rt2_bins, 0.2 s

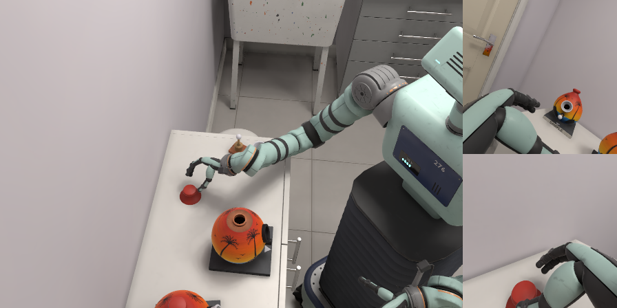R 528 -406 65, 71 2 -71, 4 -100 0, 54, tips 13 6 104, 18 72 105, 4 72 105. L 375 132 147, 50 -83 -26, -87 -48 -11, 81, tips 13 10 103, 18 -89 104, 3 -89 105. Base. Camera 827 334 1188, -31 -54 -78, -87 50 0

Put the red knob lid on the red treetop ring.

0 131 128 123 128 128 128 84 128 128 128 128 128 128 128 128 128 128 128 128 128 128 128 0 128 128 128 128 128 128 128 128 128 128 128 128
